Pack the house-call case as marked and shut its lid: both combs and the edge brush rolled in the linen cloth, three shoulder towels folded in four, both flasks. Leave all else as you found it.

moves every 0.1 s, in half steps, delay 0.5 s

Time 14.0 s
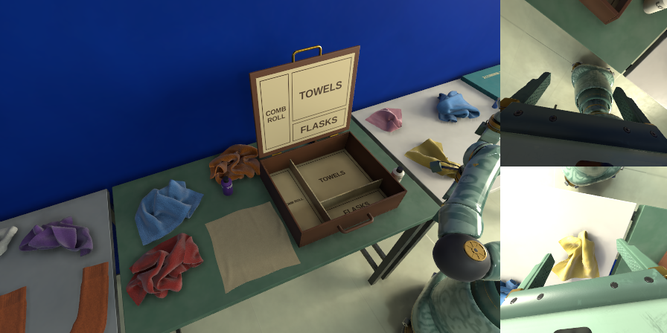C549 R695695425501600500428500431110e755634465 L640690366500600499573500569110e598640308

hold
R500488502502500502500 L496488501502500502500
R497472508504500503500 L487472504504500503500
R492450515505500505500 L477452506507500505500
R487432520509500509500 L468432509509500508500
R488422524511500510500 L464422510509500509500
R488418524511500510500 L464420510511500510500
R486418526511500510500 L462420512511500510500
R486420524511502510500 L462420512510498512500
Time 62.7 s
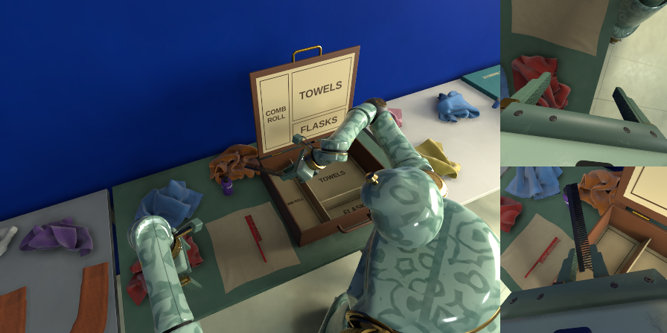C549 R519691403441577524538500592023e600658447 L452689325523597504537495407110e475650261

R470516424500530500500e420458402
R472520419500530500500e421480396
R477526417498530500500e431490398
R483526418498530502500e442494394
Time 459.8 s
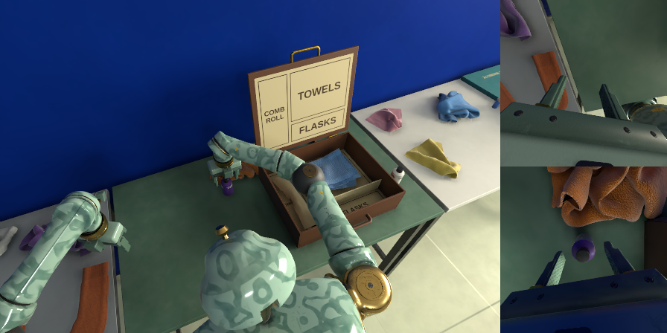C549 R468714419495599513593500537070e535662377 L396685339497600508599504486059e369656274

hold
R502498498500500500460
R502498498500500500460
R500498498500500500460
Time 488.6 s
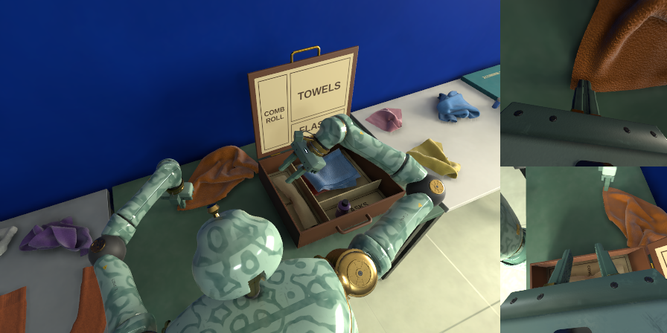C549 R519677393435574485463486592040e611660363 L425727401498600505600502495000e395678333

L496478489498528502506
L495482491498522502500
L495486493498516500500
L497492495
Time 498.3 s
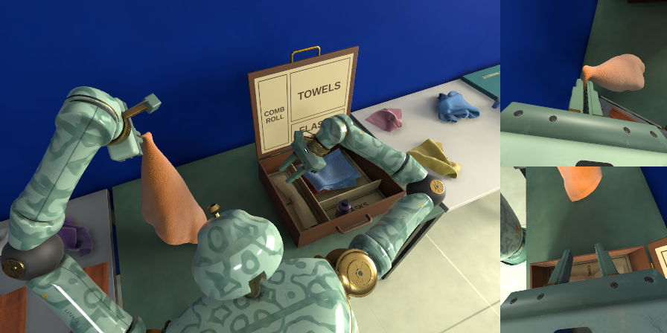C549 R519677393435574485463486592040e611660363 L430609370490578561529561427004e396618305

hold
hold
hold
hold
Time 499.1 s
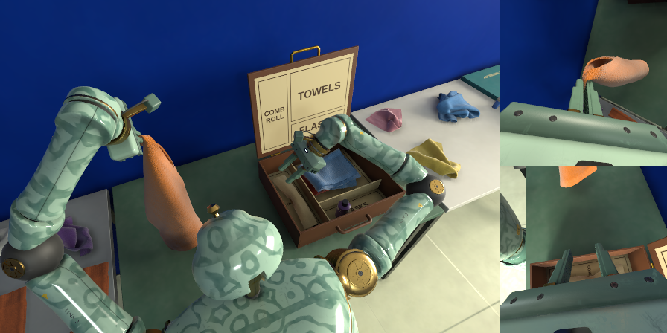C549 R519677393435574485463486592040e611660363 L430609370490578562529561427004e395618305

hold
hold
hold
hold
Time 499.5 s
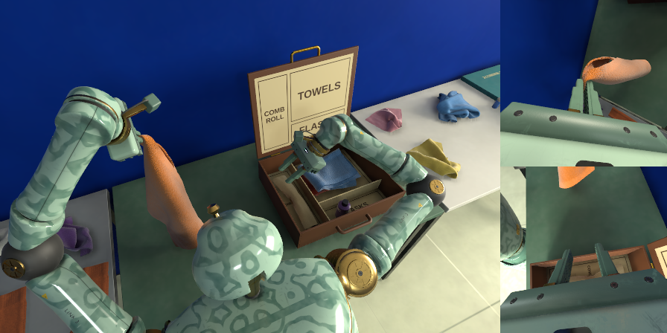C549 R519677393435574485463486592040e611660363 L430609370490578562529561427004e395618305

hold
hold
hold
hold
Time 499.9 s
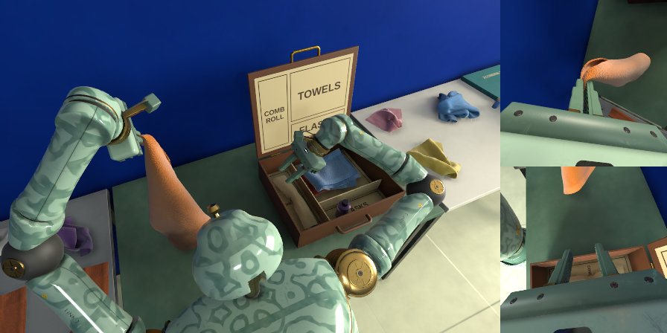C549 R519677393435574485463486592040e611660363 L430609370490578562529561427004e395618305

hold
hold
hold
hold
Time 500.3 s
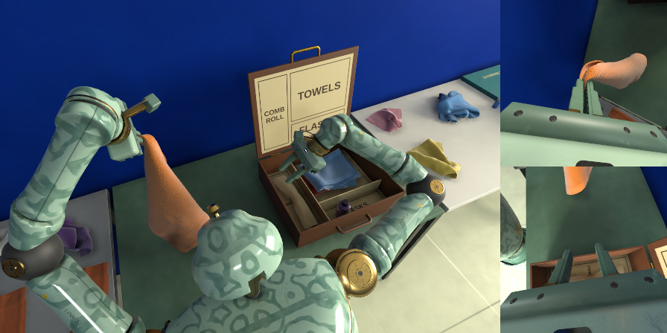C549 R519677393435574485463486592040e611660363 L430609370490578562529561427004e395618305

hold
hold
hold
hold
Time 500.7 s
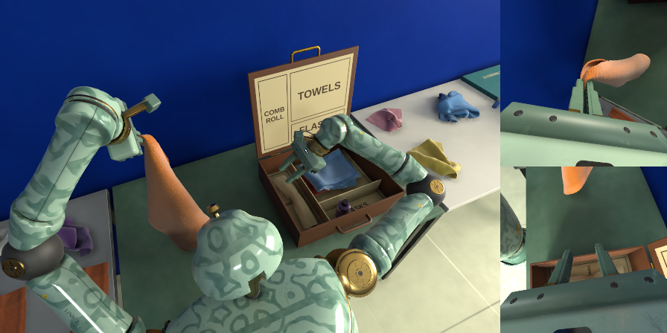C549 R519677393435574485463486592040e611660363 L430609370490578562529561427004e395618305

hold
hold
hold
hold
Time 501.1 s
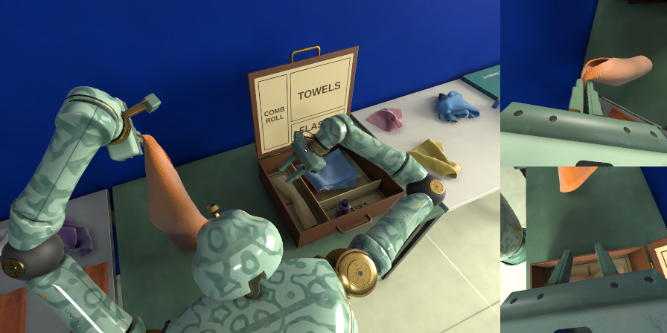C549 R519677393435574485463486592040e611660363 L430609370490578562529561427004e395618305

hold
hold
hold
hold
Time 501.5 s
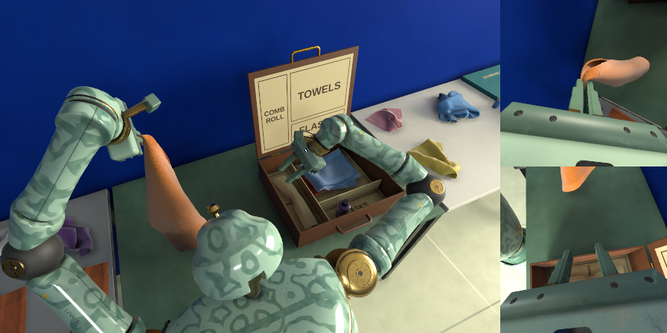C549 R519677393435574485463486592040e611660363 L430609370490578562529561427004e395618305

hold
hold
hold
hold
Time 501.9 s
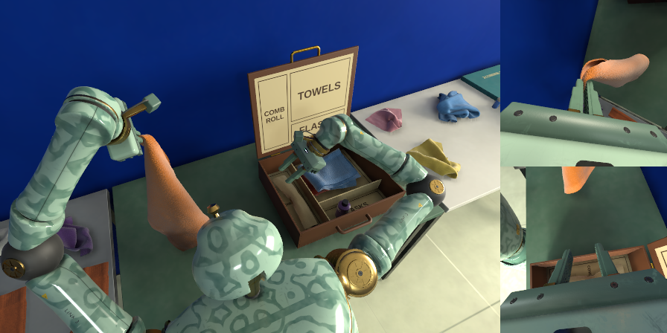C549 R519677393435574485463486592040e611660363 L430609370490578562529561427004e395618305

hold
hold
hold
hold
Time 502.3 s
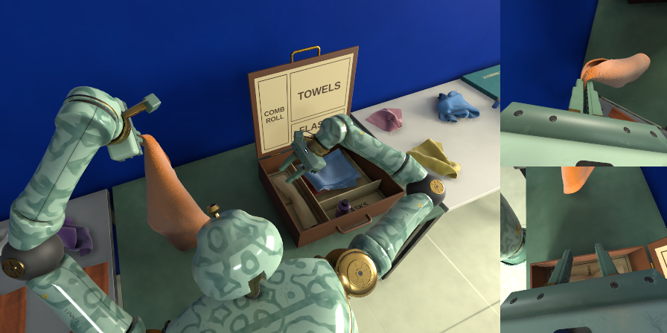C549 R519677393435574485463486592040e611660363 L430609370490578562529561427004e395618305

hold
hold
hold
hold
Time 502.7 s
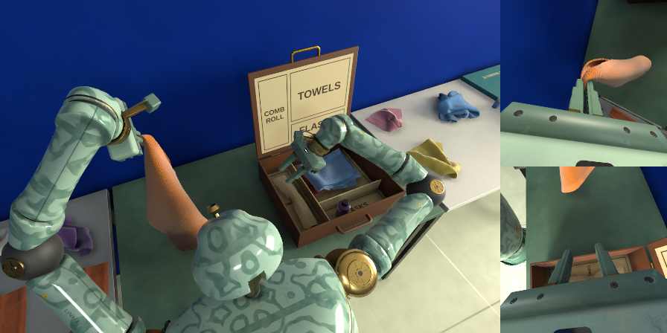C549 R519677393435574485463486592040e611660363 L430609370490578562529561427004e395618305

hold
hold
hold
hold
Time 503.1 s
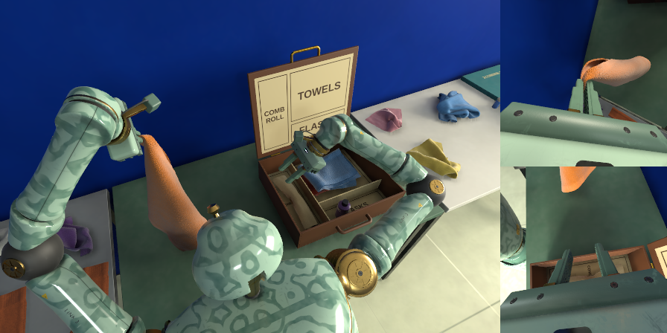C549 R519677393435574485463486592040e611660363 L430609370490578562529561427004e395618305

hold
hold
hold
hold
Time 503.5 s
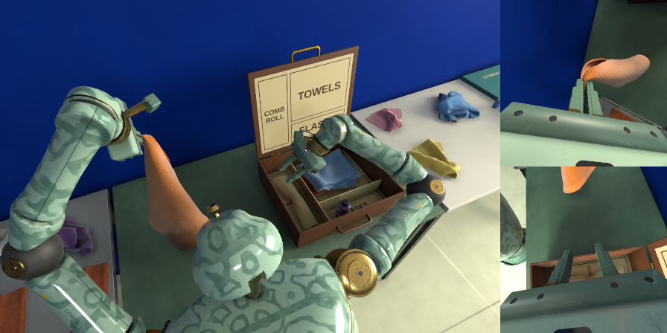C549 R519677393435574485463486592040e611660363 L430609370490578562529561427004e395618305

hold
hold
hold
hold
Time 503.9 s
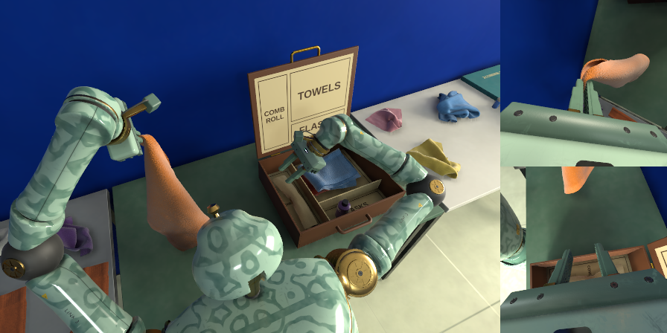C549 R519677393435574485463486592040e611660363 L430609370490578562529561427004e395618305

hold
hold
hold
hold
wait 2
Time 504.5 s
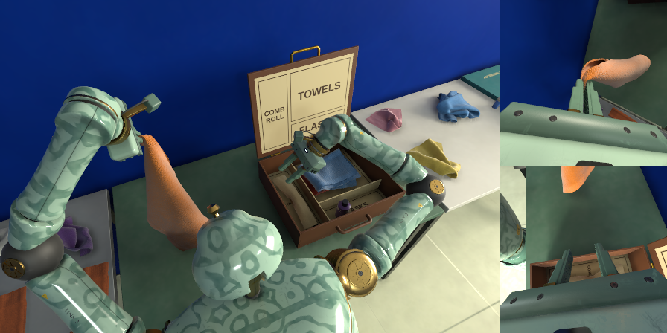C549 R519677393435574485463486592040e611660363 L430609370490578562529561427004e395618305

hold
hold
R497500495500500502500 L501496496501504504500
R493502493497500504504 L501494494501508508500
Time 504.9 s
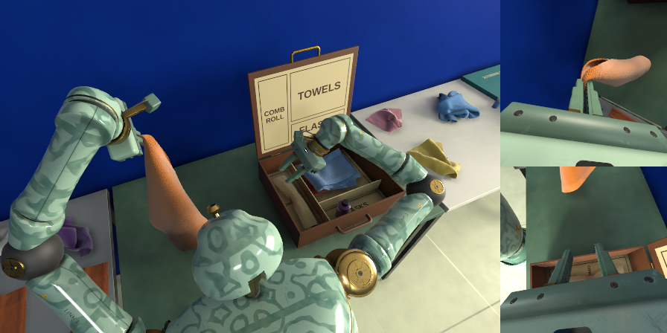C549 R519677393435574485463486592040e611660363 L430609370490578562529561427004e395618305

R488504488497500506500 L501492492498512510500
R484504485497498508500 L502492490498516512500
R482504483495498507500 L502492490498518514500
R482504483495500507505 L500492490497518516500e500492488
R480506483497500508500 L502492488497518516500
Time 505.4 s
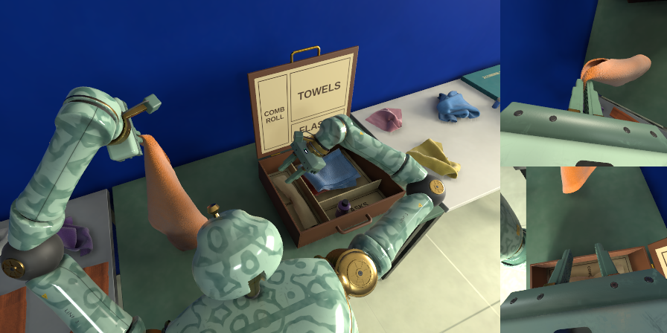C549 R519678393434573484463486592040e612660363 L430609370490578562527562426004e395618305

R480506483497498508500 L502492488498518514500
R480506483495498507500 L502494490498520514500
R480506485494500509505 L502494490497520516500e500494488
R478506484496500510500 L504494488497518516500e500492486
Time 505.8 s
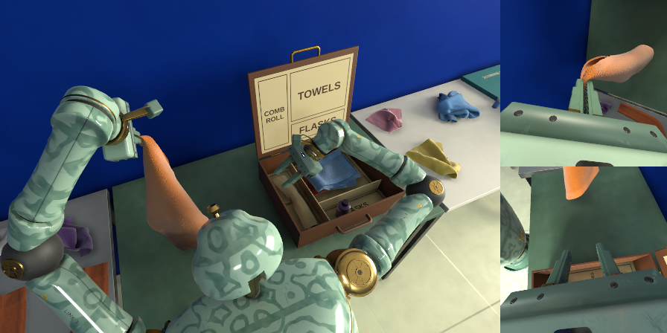C549 R515679390431570481463487592049e612661363 L430608368490578562512562423004e396618305

R479506482497498508503 L504494488500518514500
R478508484497498508500 L504496490498518514500
R478508484495500507500 L501498492498518514500
R478508484495500507500 L504498490498518514500
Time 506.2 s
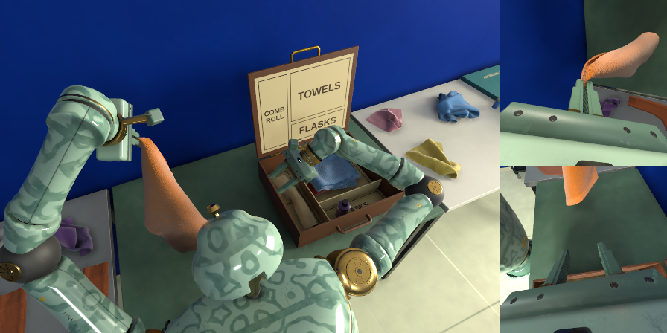C549 R511680387427565479463489592054e612662363 L430607366491578562494561421004e396616303

R476508484497498508505 L504498488498518514500e500494488
R476508484497498508500 L504498488497518516500
R476508484497500508503 L504498488497518516500
R476508484497500508500 L504498490498518514500
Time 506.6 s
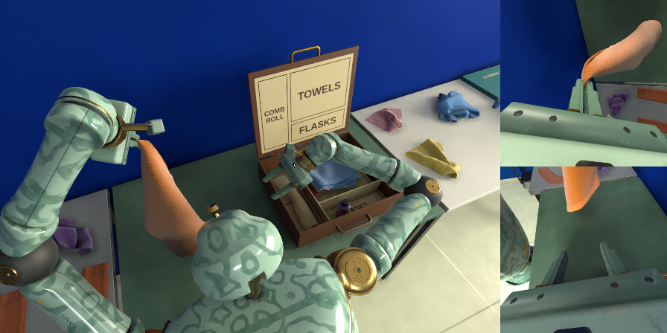C549 R506682383423560476463489592057e611663364 L431606364490578562477559422004e396615302

R474510484497500508503 L504500490498518514500
R474510486497500508500 L504500490498518514500e498496489
R474510484497498508500 L506500491498518514500e498494486
R474510484497498508500 L506500489498518514500e497496491
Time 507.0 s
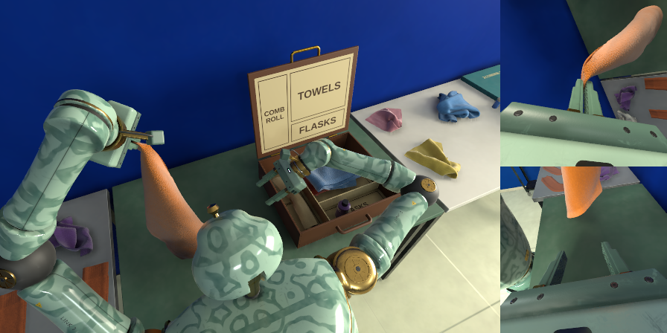C549 R501684380421555474463490592065e610664365 L431606362490578562461554425004e396615300

R472512483497500506505 L506502489497518516500e496502497
R472512483497500506500 L506502491497520516500e499500496
R472512483497500508503 L506502491498518514500e497498491
R470512485497500508500 L506502491498518514500e497498493
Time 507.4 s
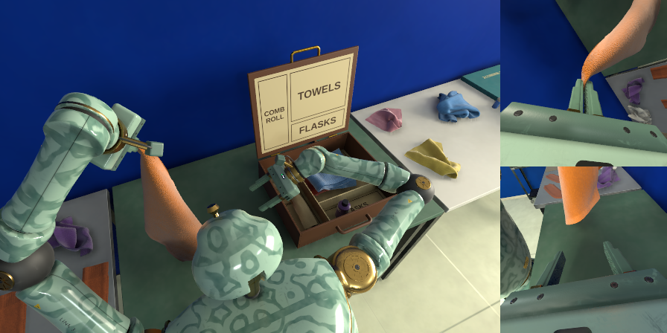C549 R495686377418550472463490592068e608665367 L432606361490578561446548431004e396615300

R470512483497498508500 L506502489498518514500
R470514483497498508500 L506504491498518514500
R470512485497500508504 L505504493498518514500
R476510486497500506500e484500514 L505504493498516512500
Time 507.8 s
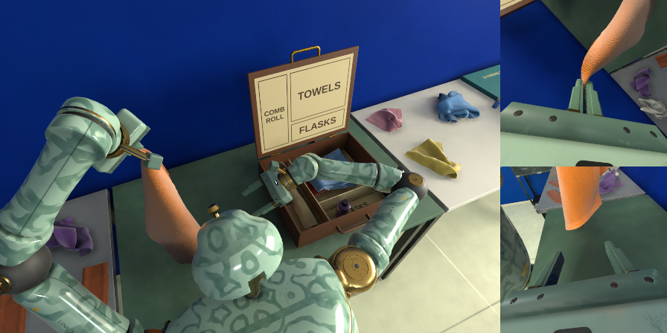C549 R489689374416545471463491592076e605666370 L433606359490578562432540439004e395614298

R483506489 L505502493499510508500
R491502494 L503500494499506504500
hold
hold
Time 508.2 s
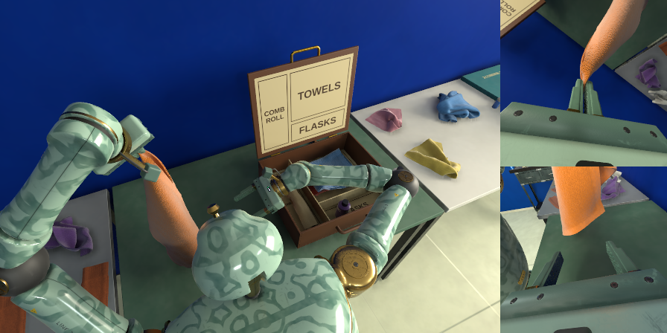C549 R482692370414540469462491592080e602668374 L434607357490578562421531448004e395614297

hold
hold
hold
hold
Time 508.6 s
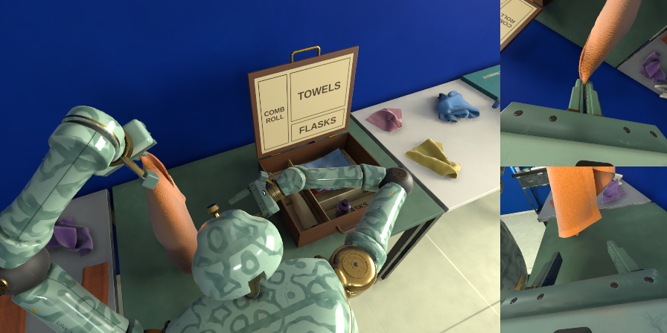C549 R479693369413538468462491592080e599668376 L435608356491578562416527453004e394615298

hold
hold
hold
hold
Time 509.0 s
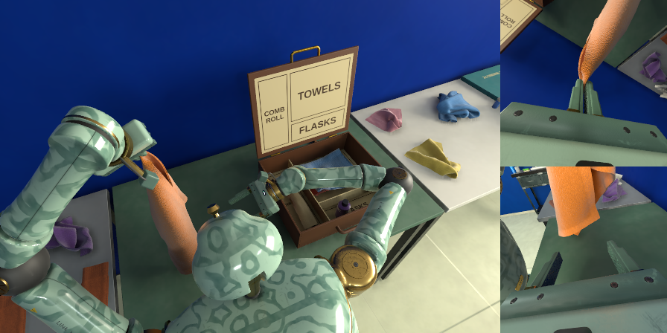C549 R479693369413538468463491592080e599668376 L435608356491578562416527453004e394615298

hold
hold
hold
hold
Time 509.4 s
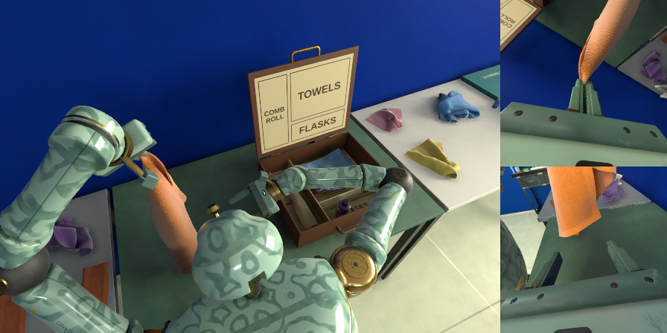C549 R479693369413538468463491592080e599668376 L435608356491578562416527453004e394615298

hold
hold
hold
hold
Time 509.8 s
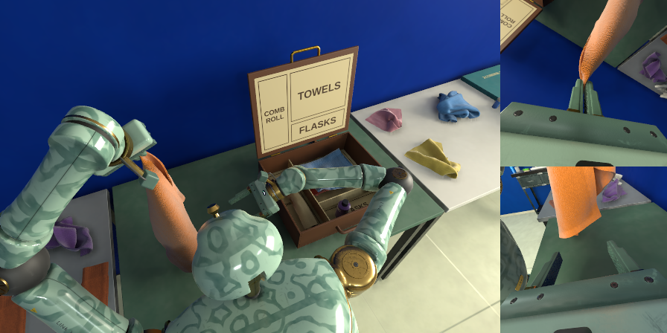C549 R479693369413538468463491592080e599668376 L435608356491578562416527453004e394615298

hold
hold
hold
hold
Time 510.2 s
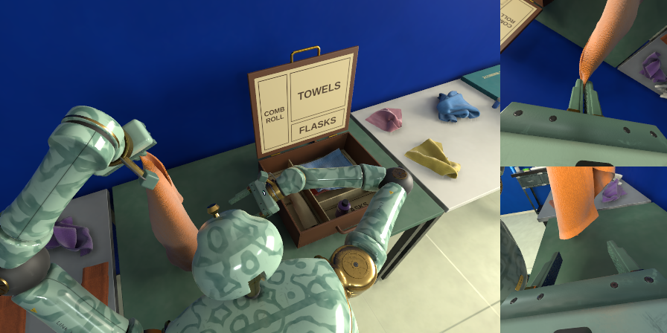C549 R479693369413538468463491592080e599668376 L435608356491578562416527453004e394615298

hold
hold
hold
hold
